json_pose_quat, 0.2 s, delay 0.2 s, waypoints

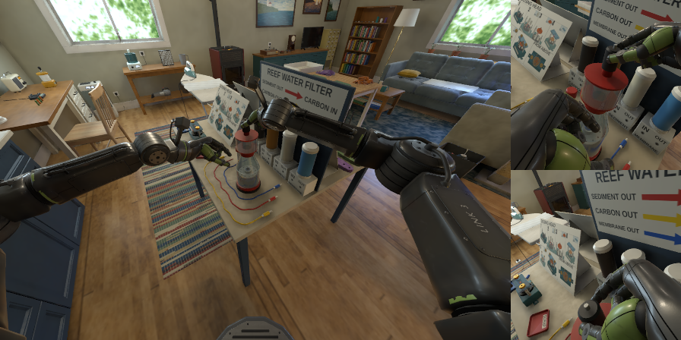R 691 32 333, 38 68 -62, 88 -48 2, 12, tips 16 28 124, 16 66 125, 6 45 63, -10 43 56, -22 42 51. L 557 95 273, 2 -77 -64, -100 -1 -1, 21, tips 15 -22 125, 16 -72 126, 6 -44 75, -10 -40 66, -21 -39 60. Base. Head 0 42. Camera 106 1 627, 74 0 -67, 0 -100 0
{"right": {"position": [0.691, 0.032, 0.333], "rotation": [0.215, -0.773, -0.463, -0.377], "gripper": 0.012, "thumb": [0.016, 0.028, 0.124], "index": [0.016, 0.066, 0.125], "middle": [0.006, 0.045, 0.063], "ring": [-0.010, 0.043, 0.056], "little": [-0.022, 0.042, 0.051]}, "left": {"position": [0.557, 0.095, 0.273], "rotation": [0.294, 0.644, -0.638, 0.303], "gripper": 0.021, "thumb": [0.015, -0.022, 0.125], "index": [0.016, -0.072, 0.126], "middle": [0.006, -0.044, 0.075], "ring": [-0.010, -0.040, 0.066], "little": [-0.021, -0.039, 0.060]}, "base": [0.000, 0.000, 0.000], "head": [-0.001, 0.732]}

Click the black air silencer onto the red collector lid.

{"right": {"position": [0.691, 0.034, 0.319], "rotation": [0.215, -0.774, -0.464, -0.373], "gripper": 0.000, "thumb": [0.019, 0.063, 0.109], "index": [0.022, 0.030, 0.107], "middle": [0.006, 0.044, 0.063], "little": [-0.021, 0.041, 0.051]}, "left": {"position": [0.558, 0.095, 0.272], "rotation": [0.293, 0.645, -0.637, 0.303], "gripper": 0.022, "index": [0.015, -0.072, 0.125], "little": [-0.021, -0.039, 0.059]}, "base": [0.000, 0.001, 0.000]}
